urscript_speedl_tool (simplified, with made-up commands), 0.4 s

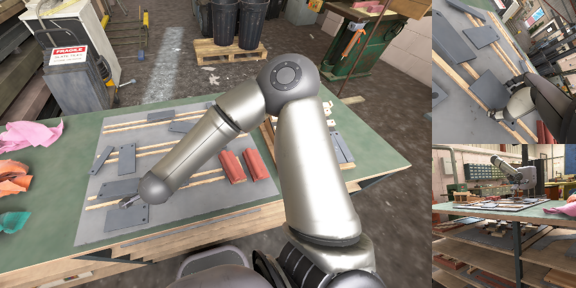R -154 492 227, 0 100 1, -23 -1 97, 34, tips 13 8 104, 13 72 105, 6 36 54, -8 34 49. Base. Head -14 53. Camera 1352, 0 80 61, 100 0 0

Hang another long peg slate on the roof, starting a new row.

speedl(in_tool([-0.128, 0.038, -0.059, -0.01, -0.06, -0.86]), a=5)
rq_move(194)
set_thumb([0.000, 0.000, 0.000])
set_index([0.000, 0.000, 0.000])
set_middle([0.000, 0.003, -0.001])
set_ring([0.000, 0.003, -0.001])
set_base([0.000, 0.000, 0.000])
set_head([0.00, 0.00])
